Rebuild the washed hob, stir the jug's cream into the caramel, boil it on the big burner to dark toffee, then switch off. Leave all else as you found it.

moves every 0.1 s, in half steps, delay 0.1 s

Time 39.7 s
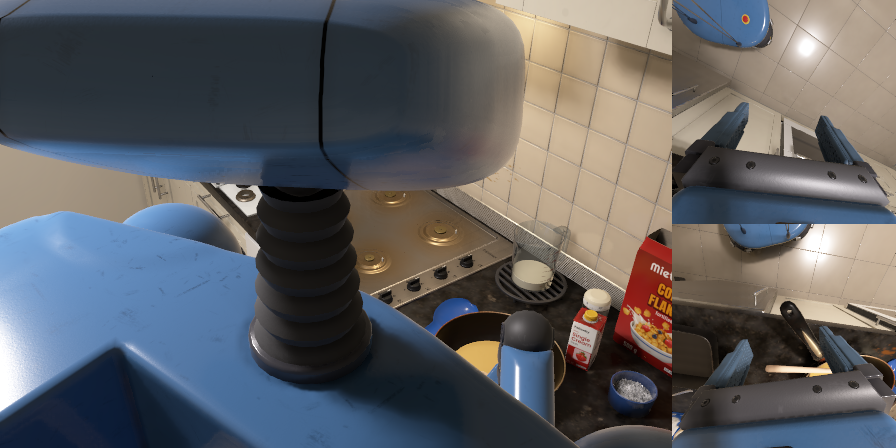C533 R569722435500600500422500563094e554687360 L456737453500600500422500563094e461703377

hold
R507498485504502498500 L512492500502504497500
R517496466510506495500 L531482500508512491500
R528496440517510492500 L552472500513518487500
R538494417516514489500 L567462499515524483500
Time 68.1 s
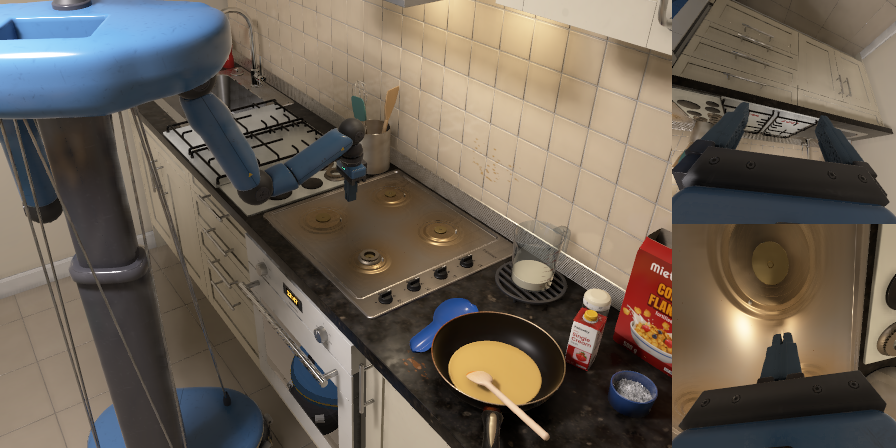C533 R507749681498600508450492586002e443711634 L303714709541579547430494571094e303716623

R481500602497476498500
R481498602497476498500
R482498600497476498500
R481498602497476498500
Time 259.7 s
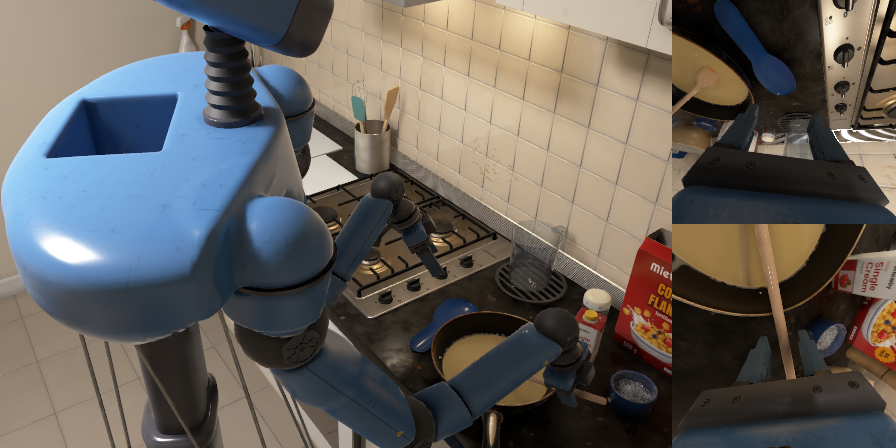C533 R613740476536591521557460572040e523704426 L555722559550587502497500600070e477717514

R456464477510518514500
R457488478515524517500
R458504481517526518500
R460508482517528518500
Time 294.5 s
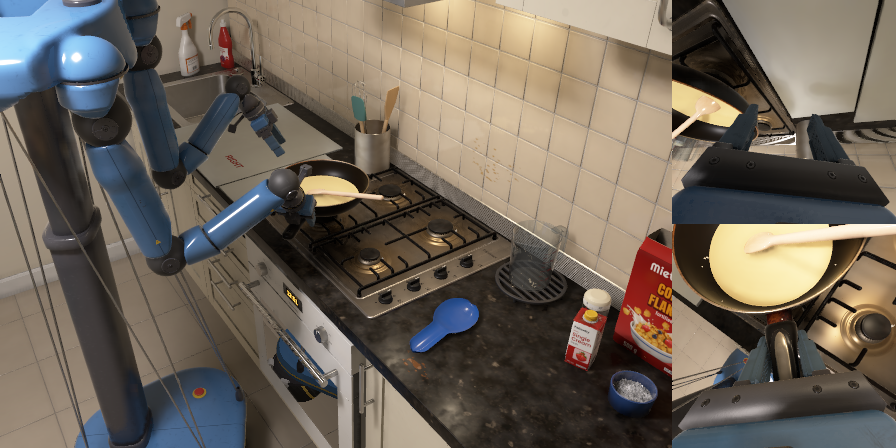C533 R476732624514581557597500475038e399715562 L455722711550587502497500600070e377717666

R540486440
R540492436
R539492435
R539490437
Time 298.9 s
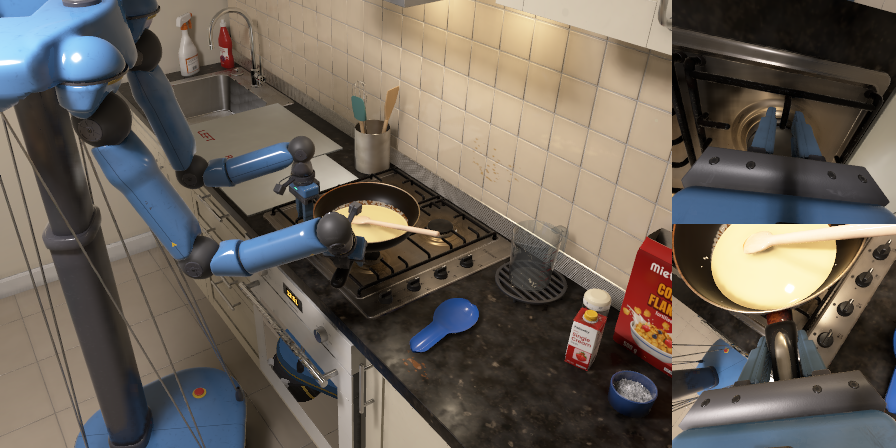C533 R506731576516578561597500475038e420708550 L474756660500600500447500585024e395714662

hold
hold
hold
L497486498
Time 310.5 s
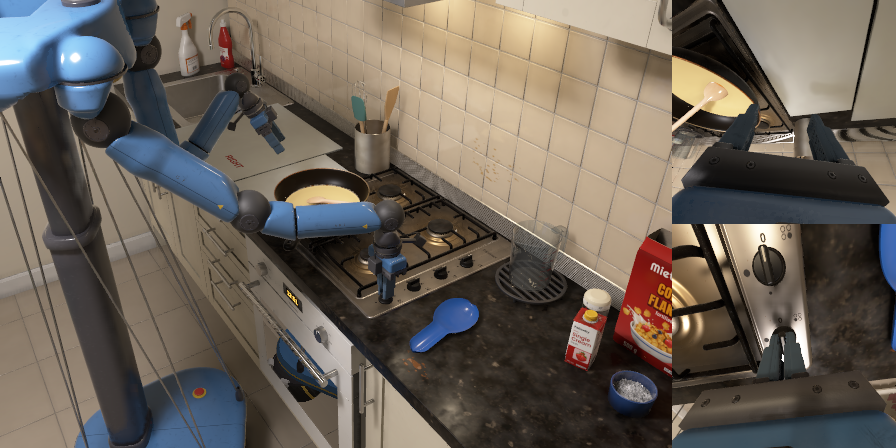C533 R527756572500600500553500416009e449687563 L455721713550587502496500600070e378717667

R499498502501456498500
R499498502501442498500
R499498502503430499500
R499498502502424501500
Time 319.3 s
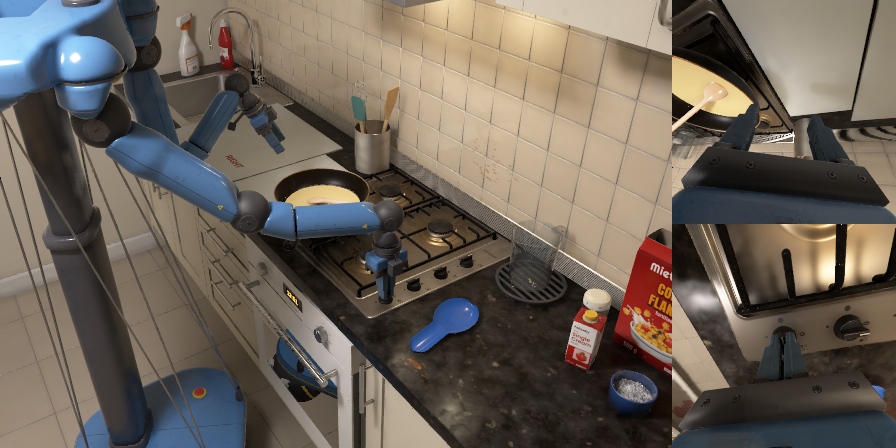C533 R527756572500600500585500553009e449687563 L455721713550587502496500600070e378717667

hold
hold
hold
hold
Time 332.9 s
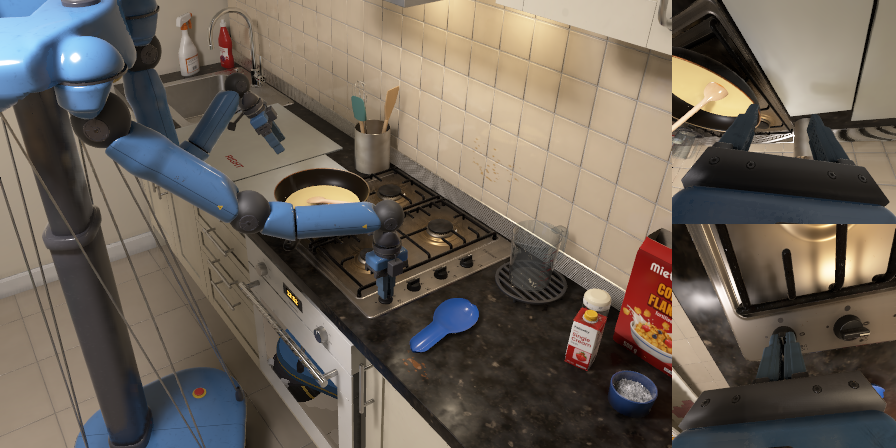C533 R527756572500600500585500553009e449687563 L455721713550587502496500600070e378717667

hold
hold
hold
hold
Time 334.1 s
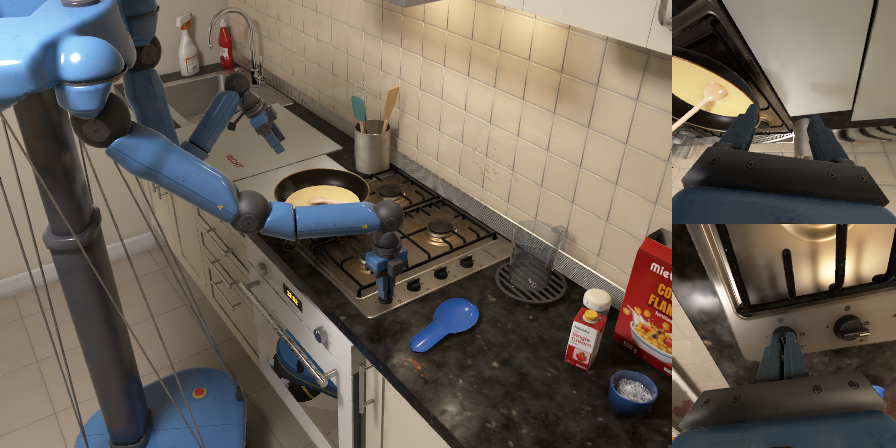C533 R527756572500600500585500553009e449687563 L455721713550587502496500600070e378717667

hold
hold
hold
hold
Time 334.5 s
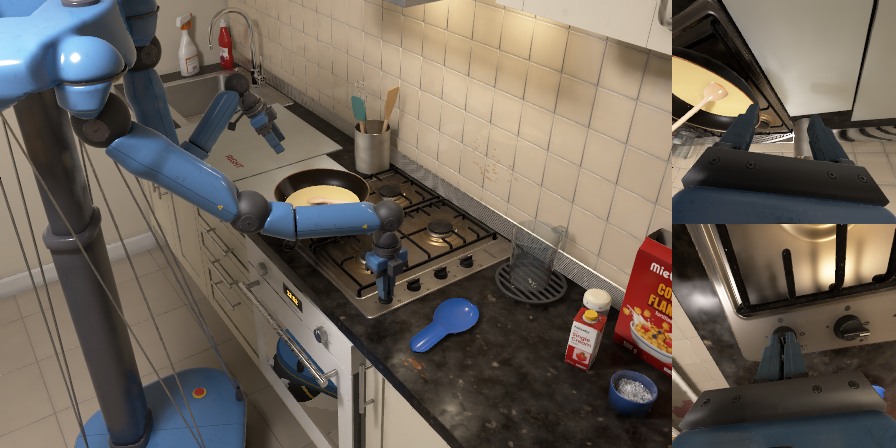C533 R527756572500600500585500553009e449687563 L455721713550587502496500600070e378717667

hold
hold
hold
hold
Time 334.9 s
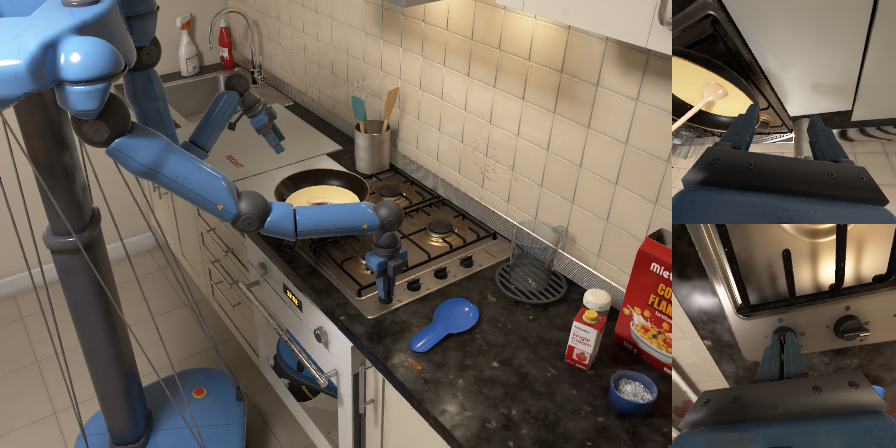C533 R527756572500600500585500553009e449687563 L455721713550587502496500600070e378717667

hold
hold
hold
hold
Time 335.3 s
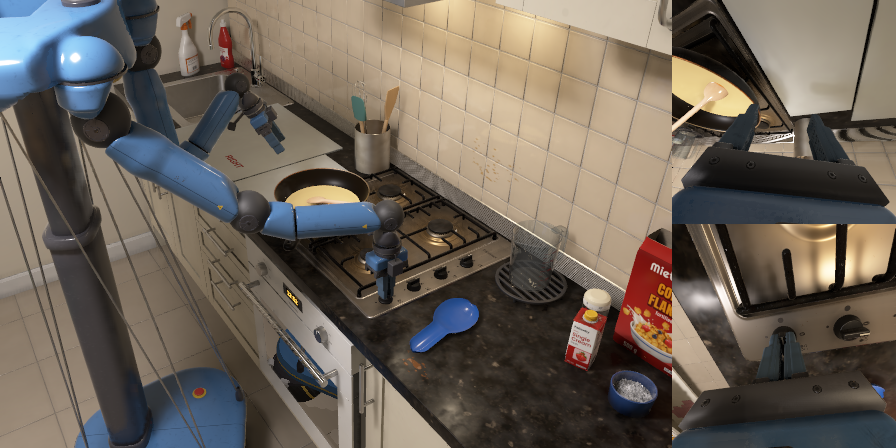C533 R527756572500600500585500553009e449687563 L455721713550587502496500600070e378717667

hold
hold
hold
hold
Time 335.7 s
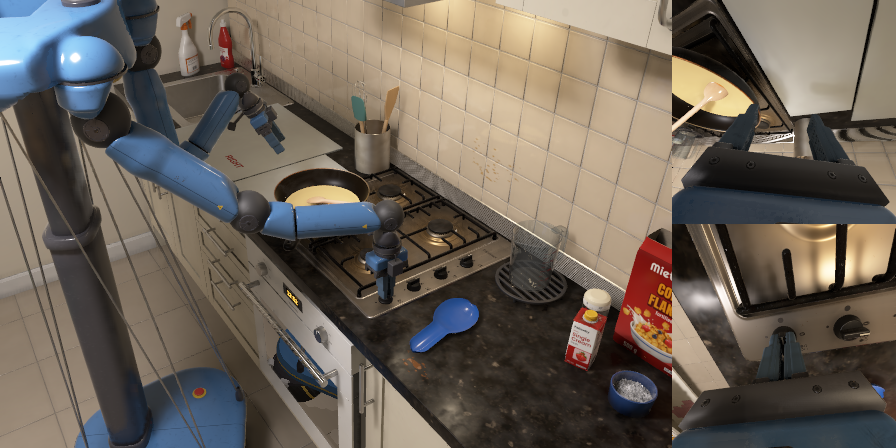C533 R527756572500600500585500553009e449687563 L455721713550587502496500600070e378717667

hold
hold
hold
hold
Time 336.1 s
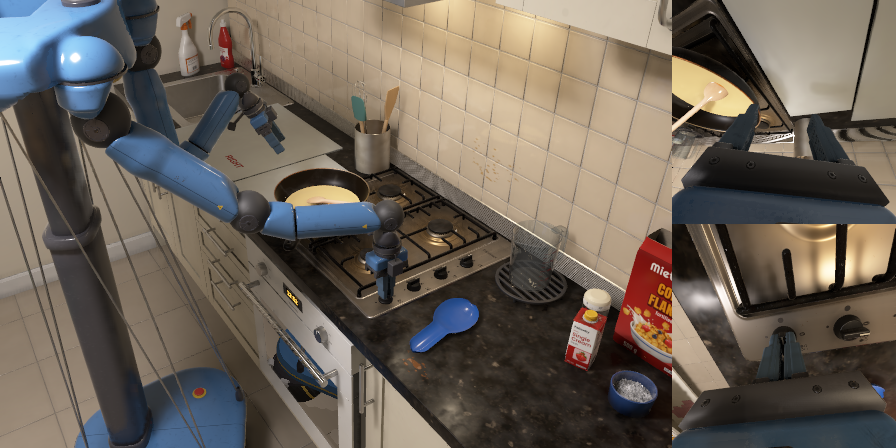C533 R527756572500600500585500553009e449687563 L455721713550587502496500600070e378717667

hold
hold
hold
hold
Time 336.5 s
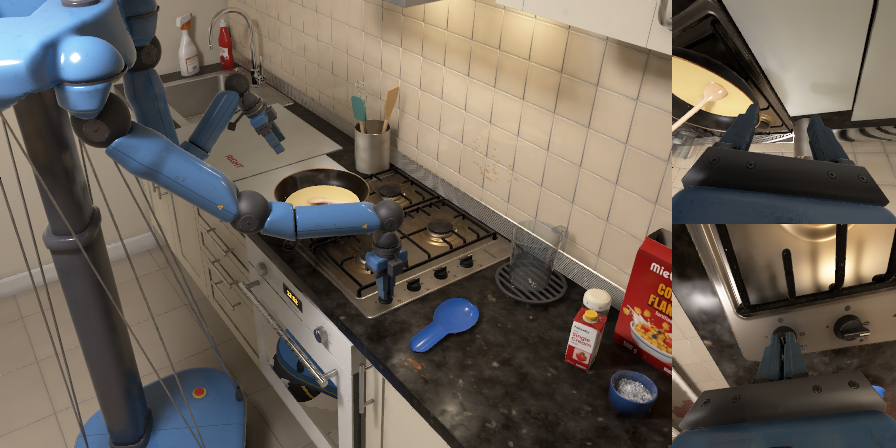C533 R527756572500600500585500553009e449687563 L455721713550587502496500600070e378717667

hold
hold
hold
hold
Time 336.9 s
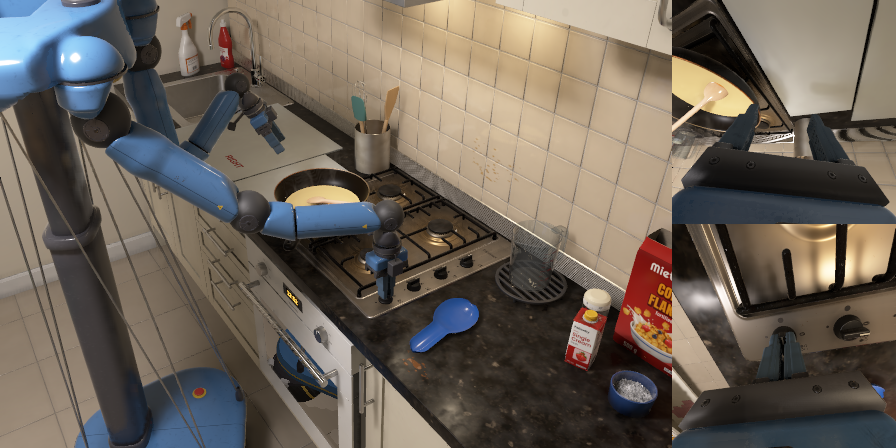C533 R527756572500600500585500553009e449687563 L455721713550587502496500600070e378717667

hold
hold
hold
hold
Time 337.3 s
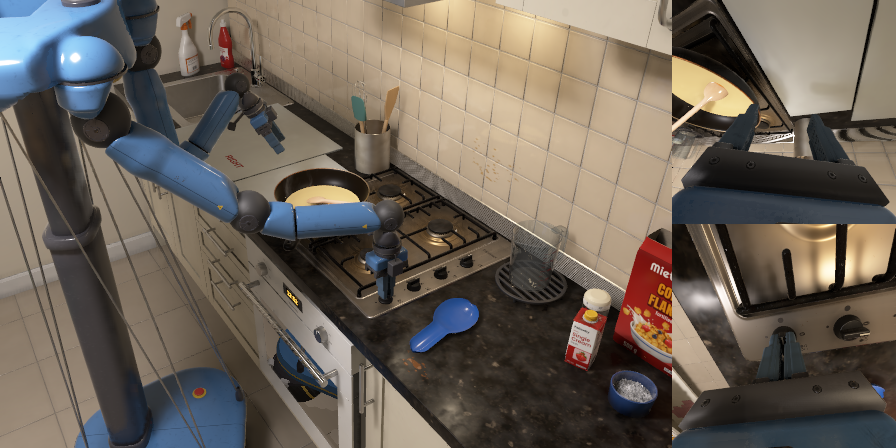C533 R527756572500600500585500553009e449687563 L455721713550587502496500600070e378717667

hold
hold
hold
hold
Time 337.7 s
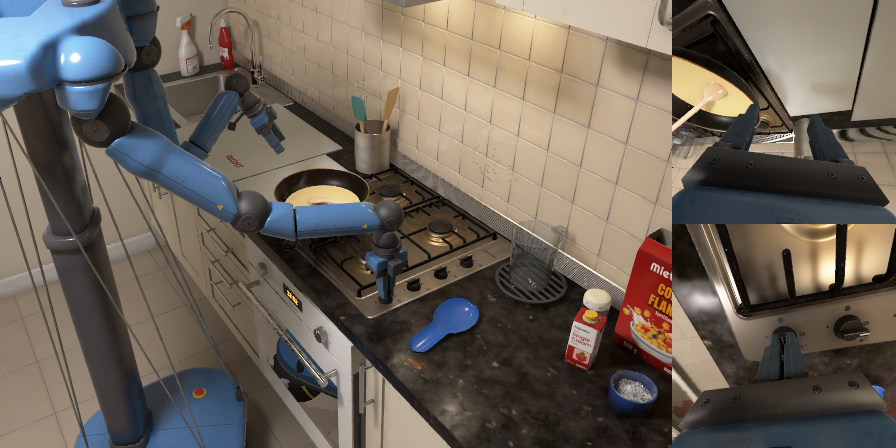C533 R527756572500600500585500553009e449687563 L455721713550587502496500600070e378717667

hold
hold
hold
hold
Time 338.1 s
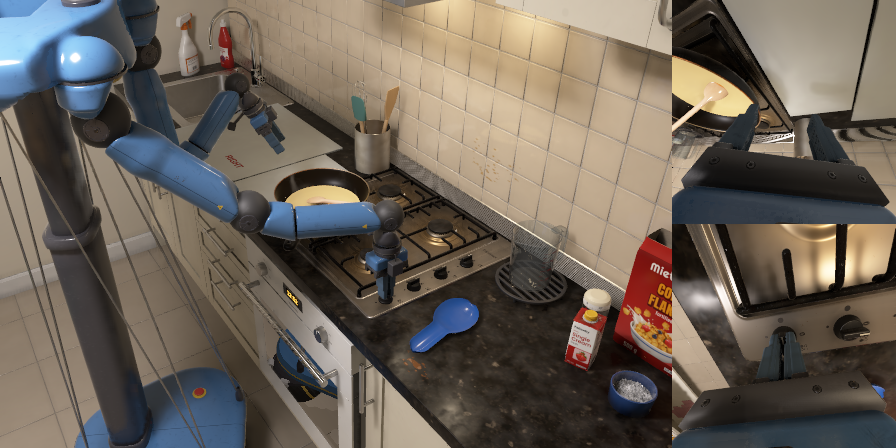C533 R527756572500600500585500553009e449687563 L455721713550587502496500600070e378717667

hold
hold
hold
hold
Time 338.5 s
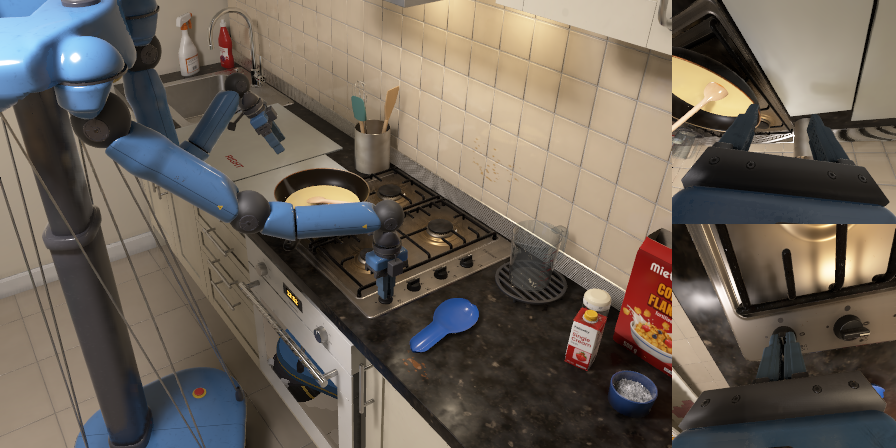C533 R527756572500600500585500553009e449687563 L455721713550587502496500600070e378717667

hold
hold
hold
hold
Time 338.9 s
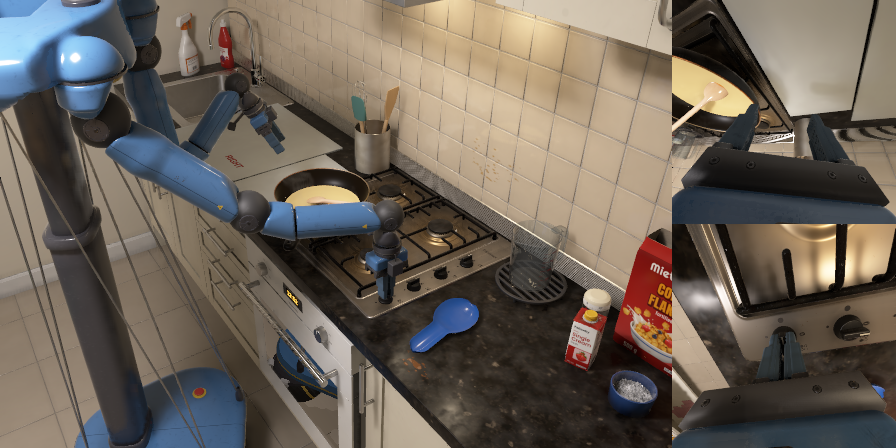C533 R527756572500600500585500553009e449687563 L455721713550587502496500600070e378717667

hold
hold
hold
hold
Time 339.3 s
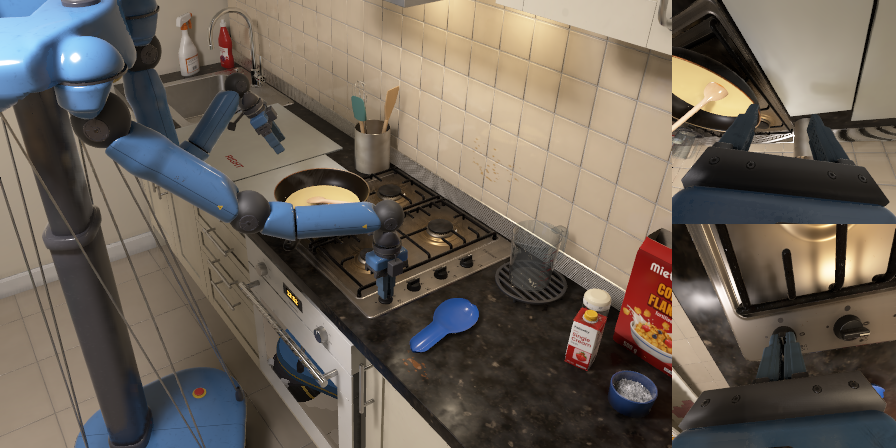C533 R527756572500600500585500553009e449687563 L455721713550587502496500600070e378717667

hold
hold
hold
hold
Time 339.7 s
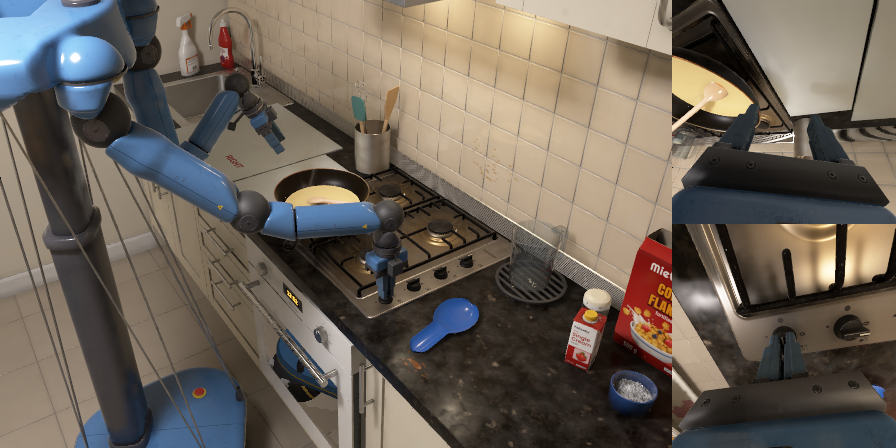C533 R527756572500600500585500553009e449687563 L455721713550587502496500600070e378717667

hold
hold
hold
hold
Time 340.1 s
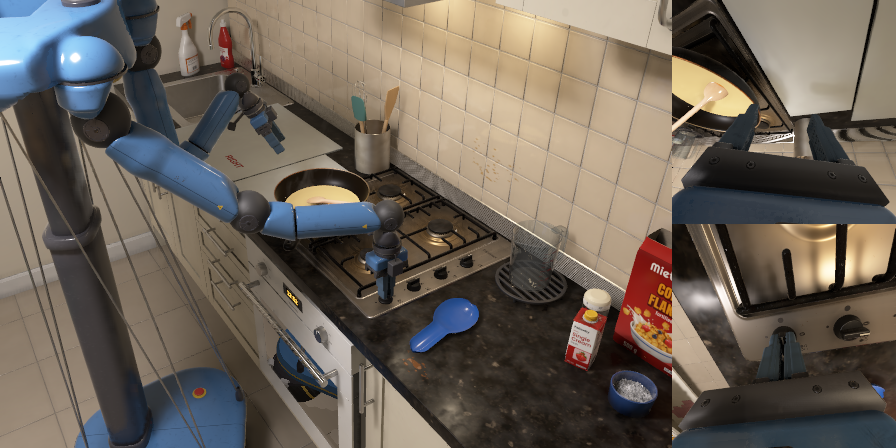C533 R527756572500600500585500553009e449687563 L455721713550587502496500600070e378717667

hold
hold
hold
hold
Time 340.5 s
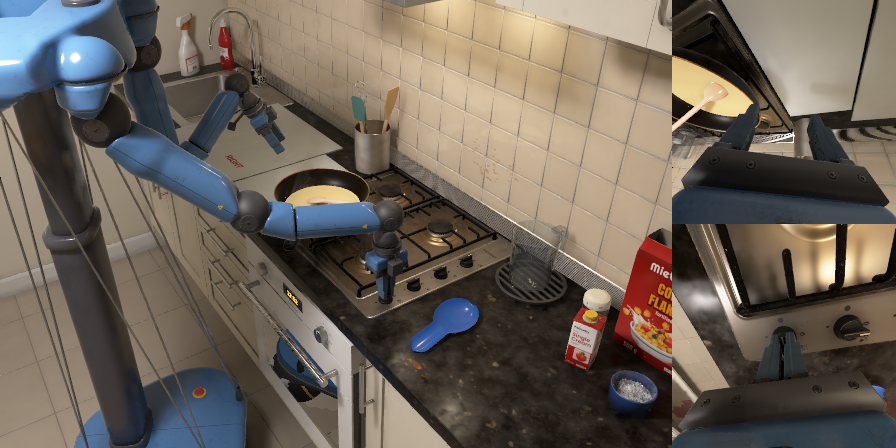C533 R527756572500600500585500553009e449687563 L455721713550587502496500600070e378717667

hold
hold
hold
hold
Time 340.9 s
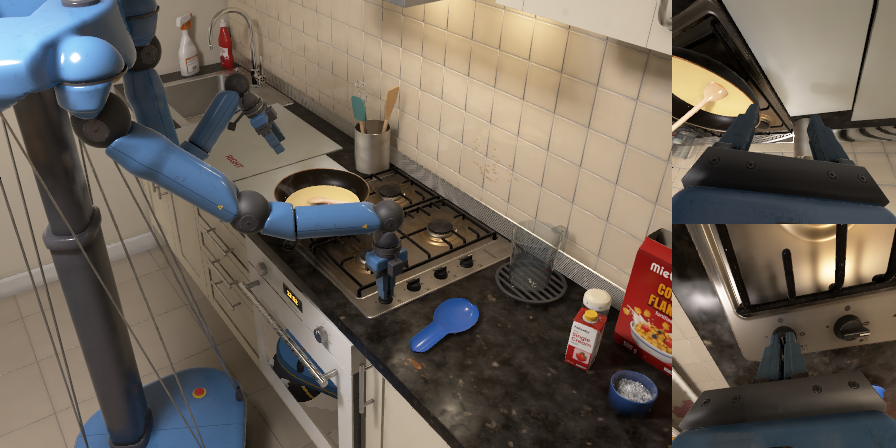C533 R527756572500600500585500553009e449687563 L455721713550587502496500600070e378717667

hold
hold
hold
hold
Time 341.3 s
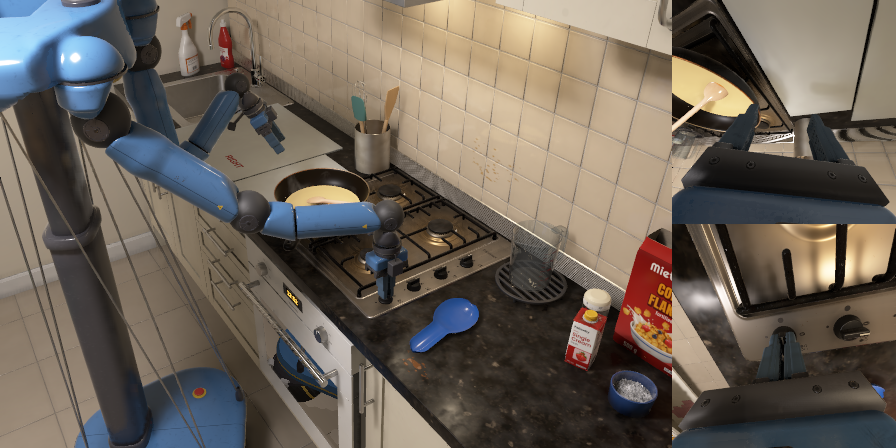C533 R527756572500600500585500553009e449687563 L455721713550587502496500600070e378717667

hold
hold
hold
hold
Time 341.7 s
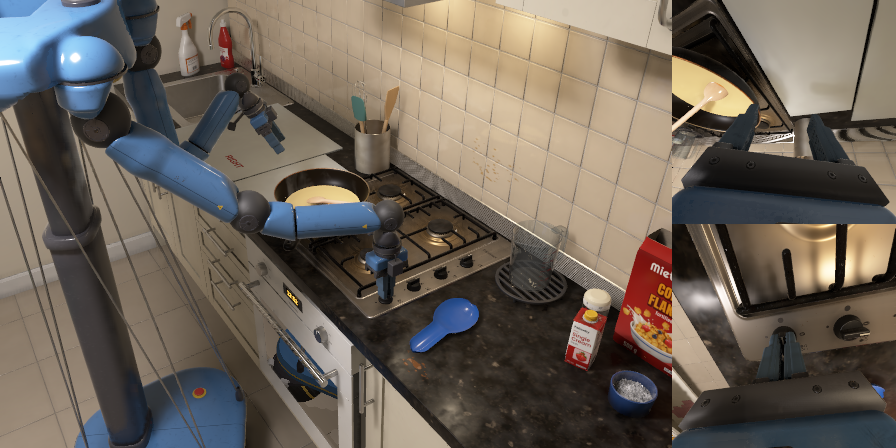C533 R527756572500600500585500553009e449687563 L455721713550587502496500600070e378717667

hold
hold
hold
hold
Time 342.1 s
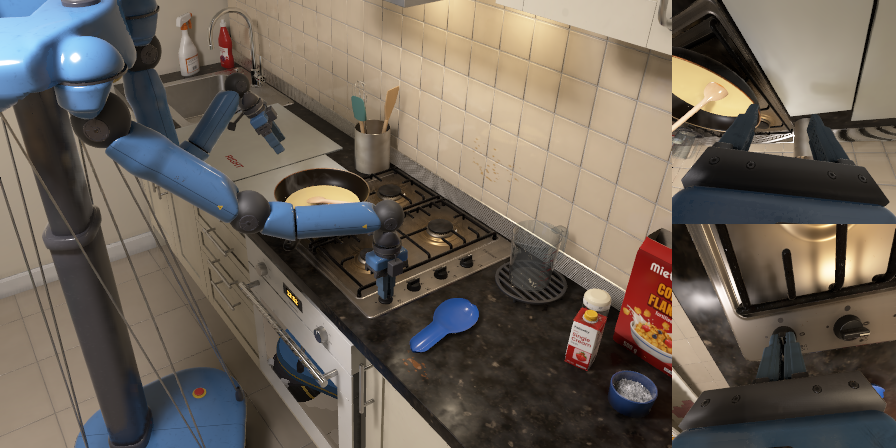C533 R527756572500600500585500553009e449687563 L455721713550587502496500600070e378717667

hold
hold
hold
hold
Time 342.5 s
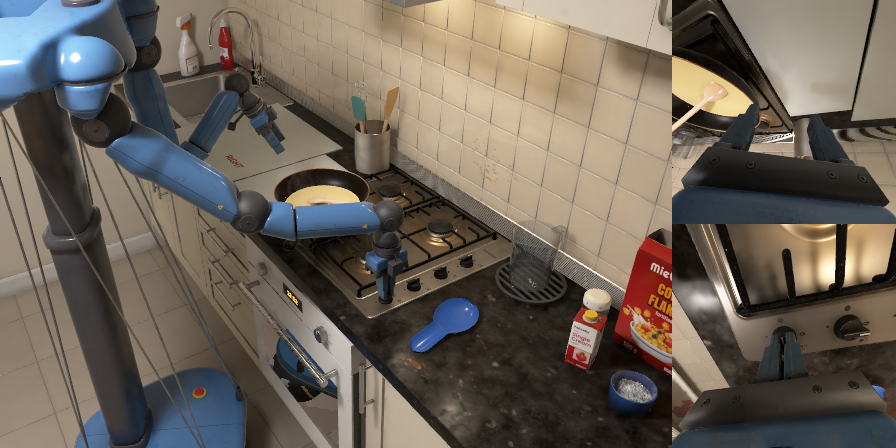C533 R527756572500600500585500553009e449687563 L455721713550587502496500600070e378717667

hold
hold
hold
hold
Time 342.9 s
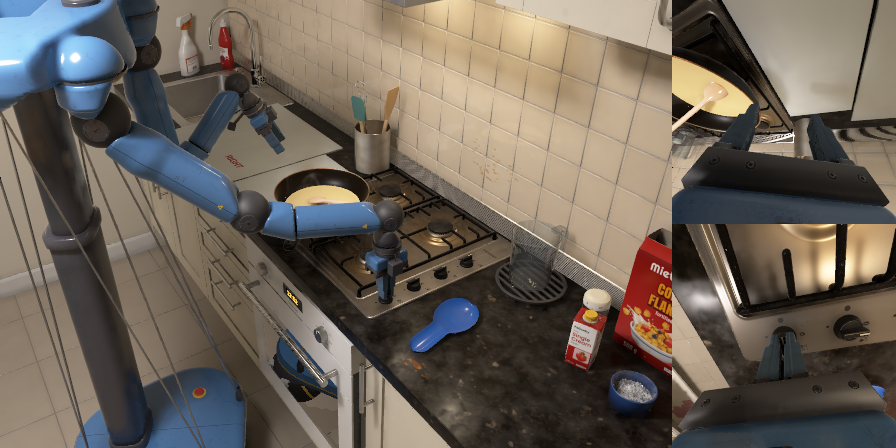C533 R527756572500600500585500553009e449687563 L455721713550587502496500600070e378717667

hold
hold
hold
hold
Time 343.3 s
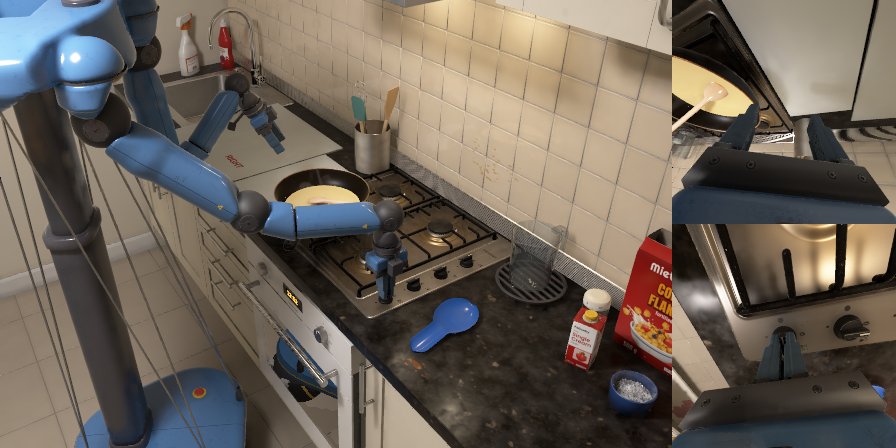C533 R527756572500600500585500553009e449687563 L455721713550587502496500600070e378717667

hold
hold
hold
hold
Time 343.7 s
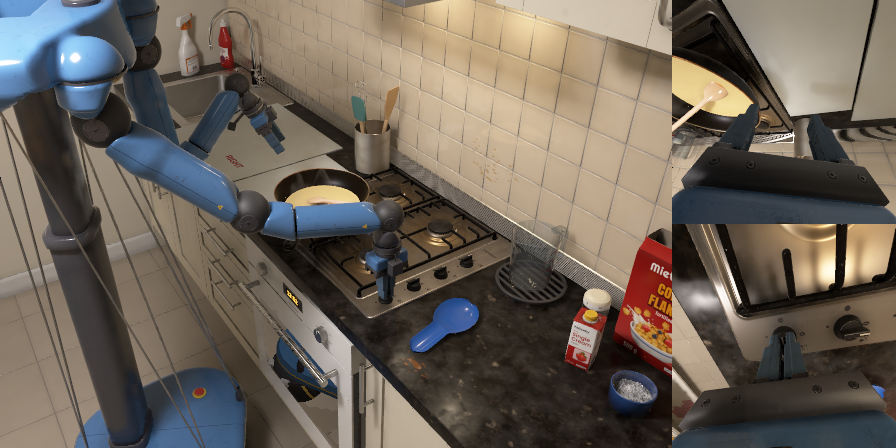C533 R527756572500600500585500553009e449687563 L455721713550587502496500600070e378717667

hold
hold
hold
hold
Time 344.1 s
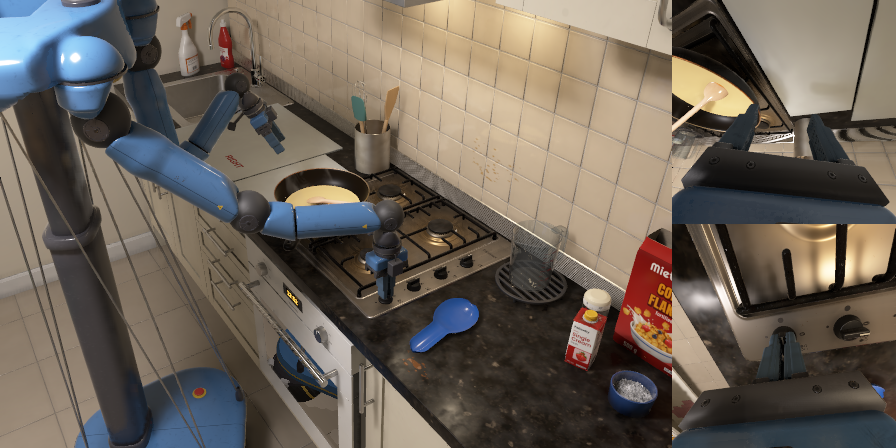C533 R527756572500600500585500553009e449687563 L455721713550587502496500600070e378717667

hold
hold
hold
hold
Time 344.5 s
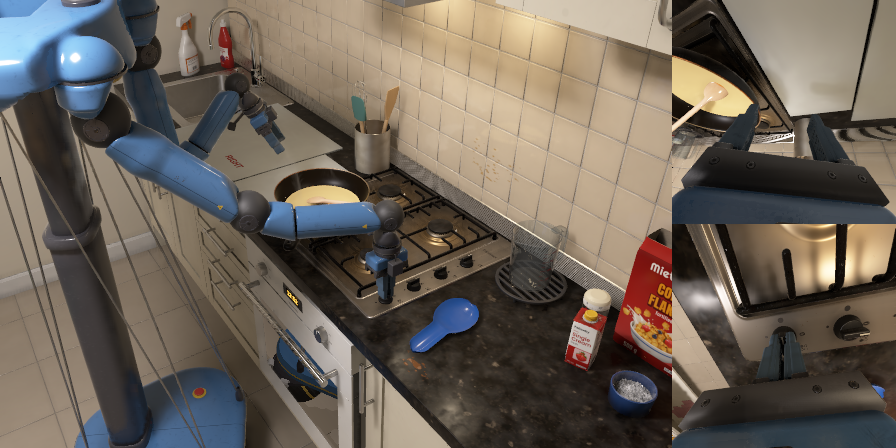C533 R527756572500600500585500553009e449687563 L455721713550587502496500600070e378717667

hold
hold
hold
hold
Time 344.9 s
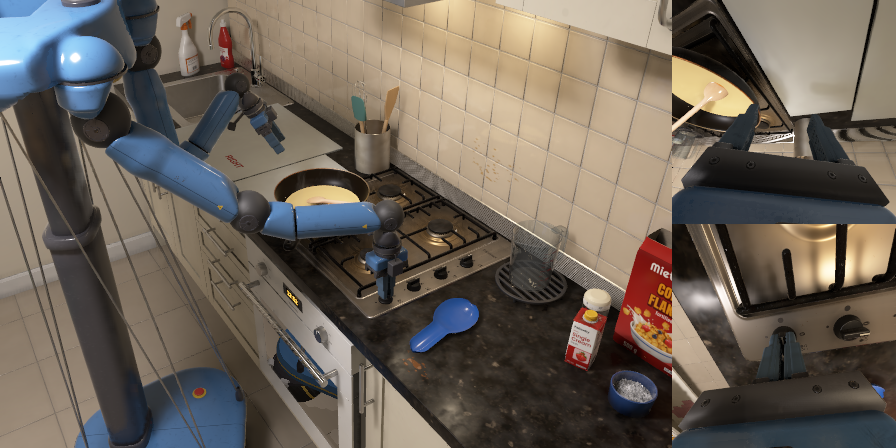C533 R527756572500600500585500553009e449687563 L455721713550587502496500600070e378717667

hold
hold
hold
hold
